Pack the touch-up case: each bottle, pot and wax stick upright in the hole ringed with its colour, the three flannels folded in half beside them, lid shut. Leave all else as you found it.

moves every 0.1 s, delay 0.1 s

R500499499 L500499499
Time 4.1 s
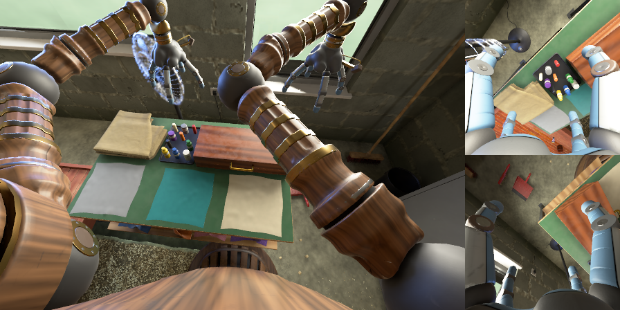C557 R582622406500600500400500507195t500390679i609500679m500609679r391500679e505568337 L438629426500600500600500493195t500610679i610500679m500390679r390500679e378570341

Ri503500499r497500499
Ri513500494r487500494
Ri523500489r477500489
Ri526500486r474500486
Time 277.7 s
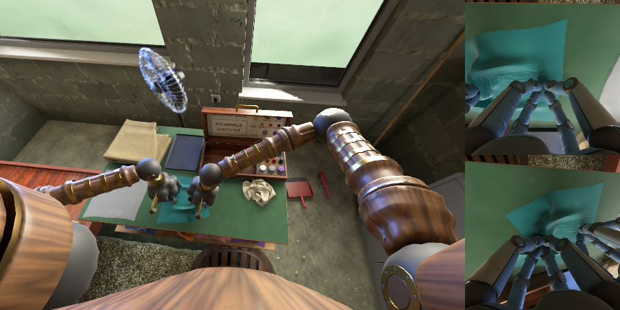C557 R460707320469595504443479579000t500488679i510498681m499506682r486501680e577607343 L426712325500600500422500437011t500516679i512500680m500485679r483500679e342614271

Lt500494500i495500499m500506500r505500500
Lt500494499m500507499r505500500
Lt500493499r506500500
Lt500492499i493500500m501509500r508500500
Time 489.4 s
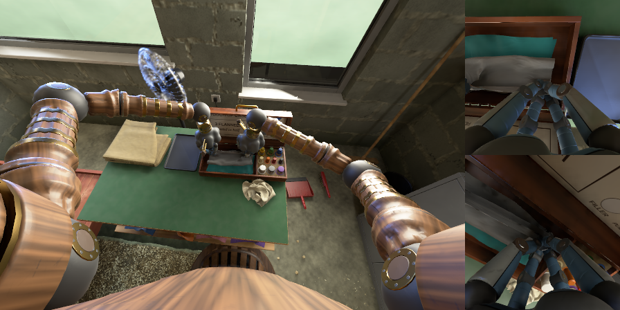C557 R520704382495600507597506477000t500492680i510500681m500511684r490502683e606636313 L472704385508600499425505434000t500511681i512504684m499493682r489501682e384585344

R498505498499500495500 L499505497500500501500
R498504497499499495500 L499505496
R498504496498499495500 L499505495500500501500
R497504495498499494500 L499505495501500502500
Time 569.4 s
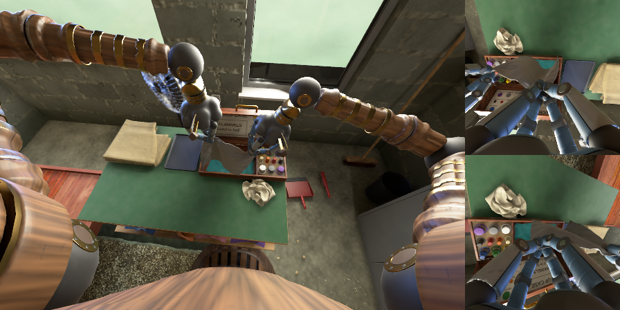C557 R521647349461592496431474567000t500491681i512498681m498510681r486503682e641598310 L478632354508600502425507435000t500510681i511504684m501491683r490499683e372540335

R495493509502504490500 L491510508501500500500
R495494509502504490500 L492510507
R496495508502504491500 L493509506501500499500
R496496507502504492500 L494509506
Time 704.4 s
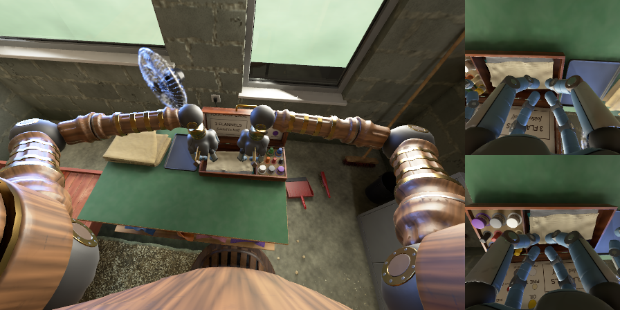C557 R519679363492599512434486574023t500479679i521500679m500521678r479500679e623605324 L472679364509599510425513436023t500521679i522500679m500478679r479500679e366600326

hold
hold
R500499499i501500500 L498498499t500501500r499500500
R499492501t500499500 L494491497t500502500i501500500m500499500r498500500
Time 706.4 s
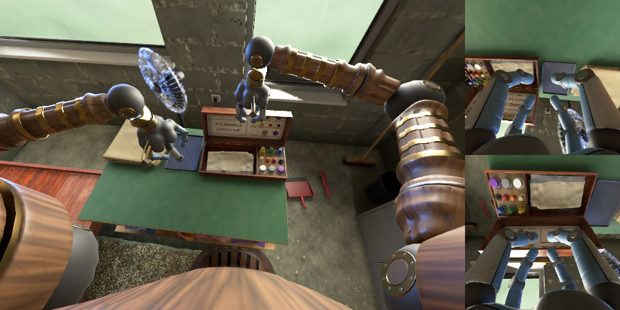C557 R517640390497599510434490575033t500474679i527500679m500527679r474500679e614580338 L442646348513598514425519437059t500540679i539500679m500461679r461500679e339580295

R500488528499500499500 L480491488500500499500t500502500i502500500m500497500r498500500
R500495527499501499500 L480492489t500507500i508500500m500492500r493500500
R500499526499501499500e484493508 L481492489t500502500i502500500m500498500r498500500
R501501525499500499500 L482494489501500500500t500507500i507500500m500493500r493500500
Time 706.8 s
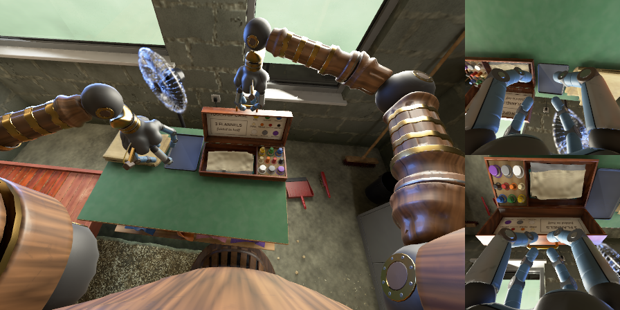C557 R518636403499600507435494575033t500474679i527500679m500527679r474500679e607576342 L433642344514598515425520437070t500545679i544500679m500455679r456500679e334577282

R501502524499500499500 L483496490t500502500i502500500m500498500r498500500
R501505522 L484497491t500507500i507500500m500493500r493500500
R500506521499500500500 L486497492t500502500i502500500m500498500r498500500
R501507518 L488498493500500499500t500506500i506500500m500494500r493500500
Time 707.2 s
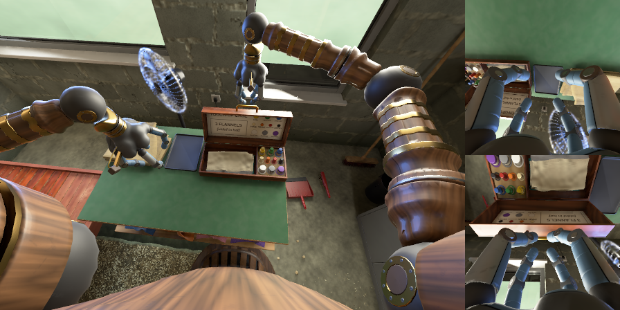C557 R518638414500600505435496576033t500474679i527500679m500527679r474500679e600575345 L425641340514598516425521437080t500550679i550500679m500450679r451500679e331576270

R501506515500501499500 L490499494
R501503508 L495499495i504500500r496500500
R500500501500500500500
hold
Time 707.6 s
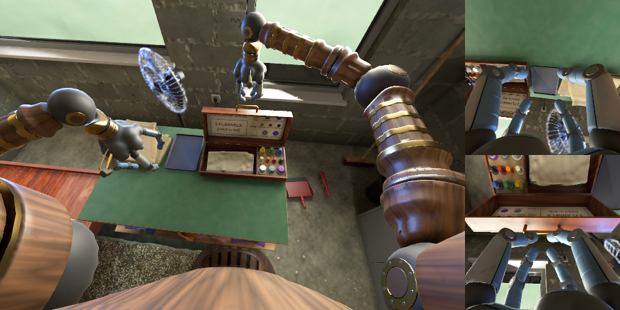C557 R518640419501600503435498576033t500474679i527500679m500527679r474500679e595575347 L422640338515598516425522437089t500555679i554500679m500446679r445500679e330576262

hold
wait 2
R501499499
hold
R501499499
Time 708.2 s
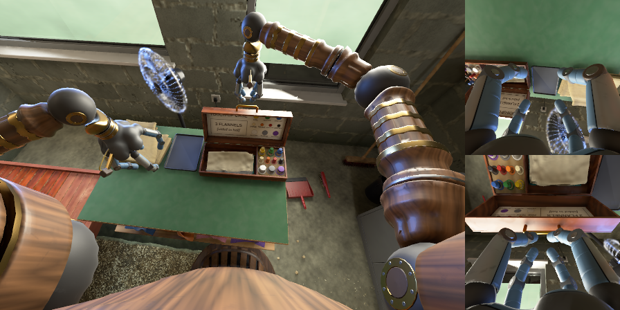C557 R518640419500600503435498576033t500474679i527500679m500527679r474500679e595576347 L422640338515598516425521437090t500555679i555500679m500446679r445500679e330576262

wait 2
R501500498
R501502497
R501504496
R500505496e500500500
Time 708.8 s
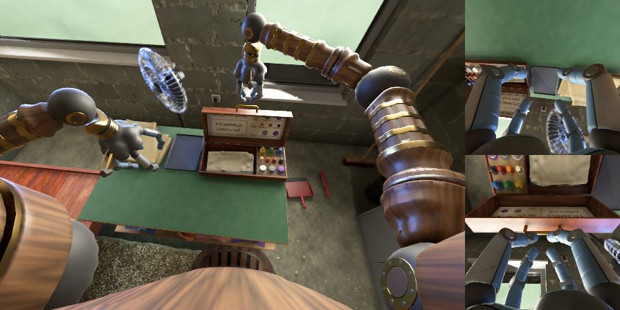C557 R518641419500600503435498576033t500474679i527500679m500527679r474500679e595576347 L422640338515598516425521437090t500555679i555500679m500446679r445500679e330576262

R500505497
R501504497 L500500499
R501504496499500500500
R500505497 L500499499
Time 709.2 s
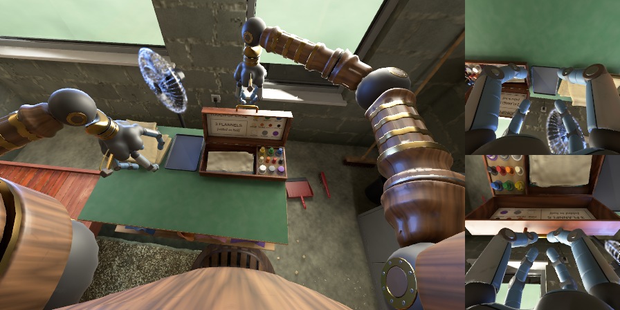C557 R519643418500600503435498576033t500474679i527500679m500527679r474500679e596577346 L422641338515598516425521437090t500555679i555500679m500446679r445500679e330576262

R500505498
R500505497
R500505497
R501505498
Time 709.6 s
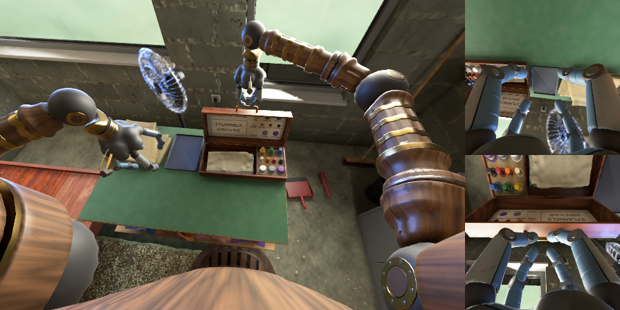C557 R518646417501600502435499576033t500474679i527500679m500527679r474500679e596578346 L422641338515598516425521437090t500555679i555500679m500446679r445500679e330576262

R501504499499500500500
R500505499
R500505499
R500505499
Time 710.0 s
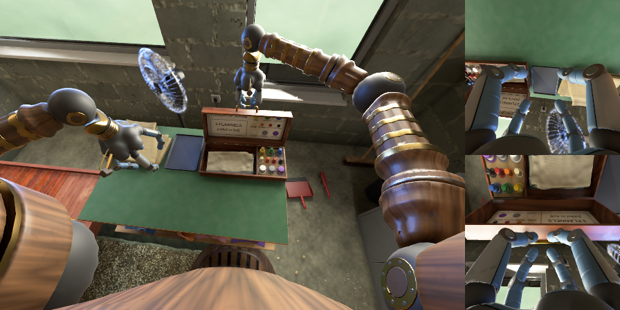C557 R518648417501600501435500576033t500474679i527500679m500527679r474500679e595580346 L422641338515598516425521437090t500555679i555500679m500446679r445500679e330576262

R501504499
R500505499
R500505499
R500505498499500500500
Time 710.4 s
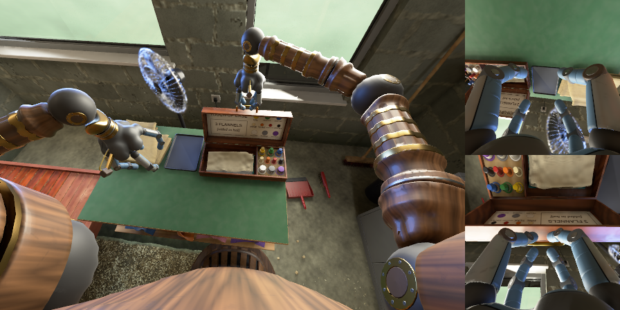C557 R518651417501600501435499576033t500474679i527500679m500527679r474500679e595581346 L422641338515598516425521437090t500555679i555500679m500446679r445500679e330576262

R501505498
R501505499
R501505499
R500505498
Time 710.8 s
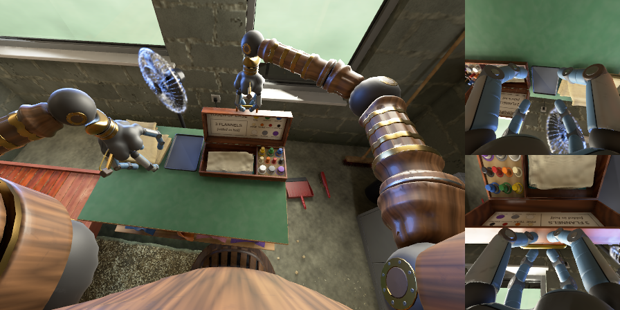C557 R518653417501600500435500576034t500474679i527500679m500527679r473500679e595582346 L422641338515598516425521437090t500555679i555500679m500446679r445500679e330576262

R500503498
Rm501499500
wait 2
R501501501i499500499m500498499r502500499
R501503503t500505498i493500497m500493497r508500497
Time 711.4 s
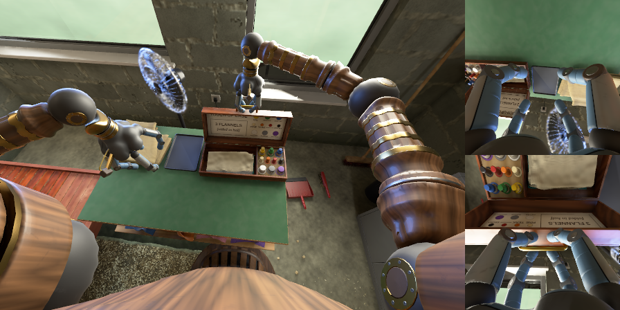C557 R518655417501600500435500576034t500474679i527500679m500527679r473500679e594583346 L422641338515598516425521437090t500555679i555500679m500446679r445500679e330576262

R501503502t500512494i483500491m500483491r518500491e497500501
R500503501t500519489i473500484m500473484r527500484e497500501
Rt500500502i502500503m500505503r495500503e498498501
R500499499500500501500t500497502i502502502m502503502r497498502
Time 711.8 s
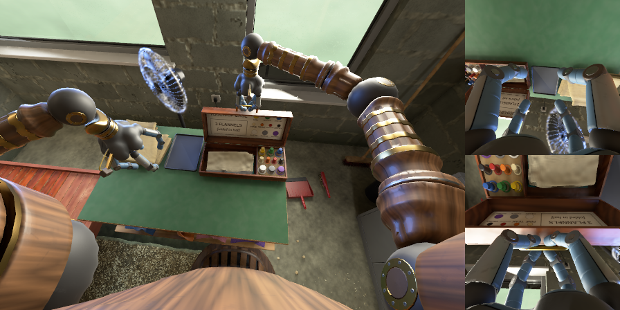C557 R519656418501600500435500576012t500483674i515499673m499515673r486501673e594583346 L422640338515598516425521437090t500555679i555500679m500446679r445500679e330576262

Rt500504498i493504496m502493496r508498496
Rt500518489i475501483m500474483r527500483
Ri475500483m500474483r527500482
Ri478501485m501479487r521499486
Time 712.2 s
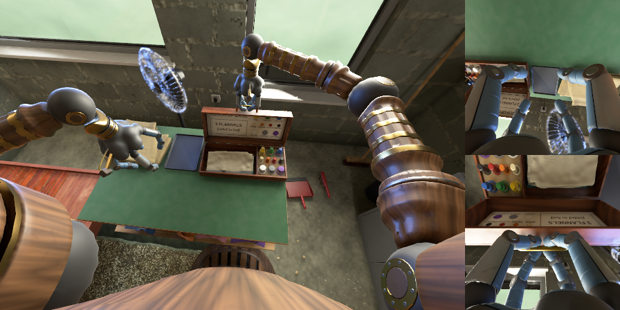C557 R518656418500600500435500576008t500485674i514499673m499513673r488501673e594583346 L422640338515598516425521437090t500555679i555500679m500446679r445500679e330576262

Ri481501487m500481488r519500487
Rt500512493m499482488
Rr519501487
Ri481501487m499482487
Rt500513492m499481487
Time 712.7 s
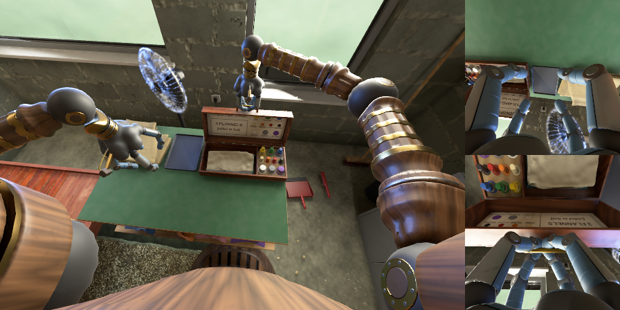C557 R518657418500600500435500576001t500488674i509499672m502509672r492499672e594583346 L422640338515598516425521437090t500555679i555500679m500446679r445500679e329576262

Rr520501486
Ri480501486
hold
R499495500501500500500
R499494498m498480486
R499493495502500500500
R499492492503500500500
